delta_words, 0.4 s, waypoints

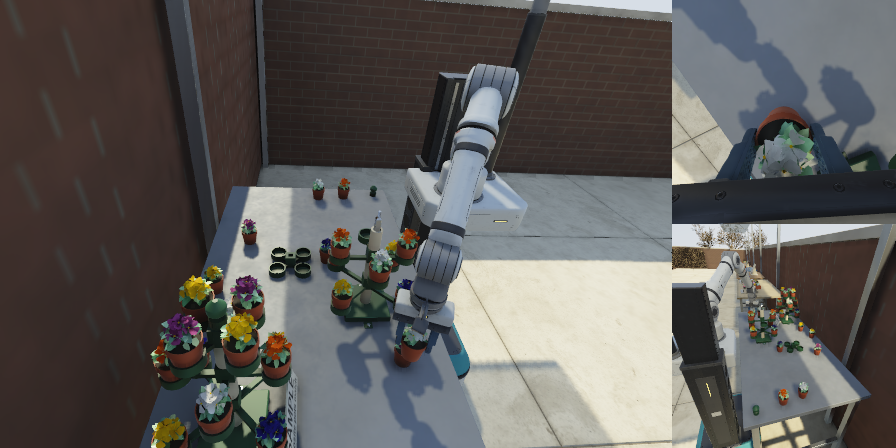R 212 611 481, 0 100 0, -96 0 30, 53. Base. Camera 1506, 4 55 83, 100 -7 0

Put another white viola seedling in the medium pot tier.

R right 13 up 129 away 111 ccw 10 close 2 B500500500
